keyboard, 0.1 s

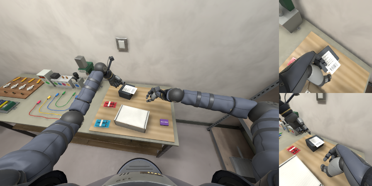R 56 513 393, -54 84 -4, -8 0 100, 4, tips 15 33 123, 16 60 124, 6 43 73, -10 40 65, -22 39 59. L -120 503 535, 79 61 -5, 48 -67 -57, 18, tips 15 -24 124, 15 -70 126, 6 -44 74, -10 -41 64, -21 -39 59. Base. Head 0 49. Camera 684, 0 75 66, 100 0 0

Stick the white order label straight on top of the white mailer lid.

R> a2 r1 w16 i1 q4 z7 middle 0 0 1 L> a2 f4 s10 i3 e3
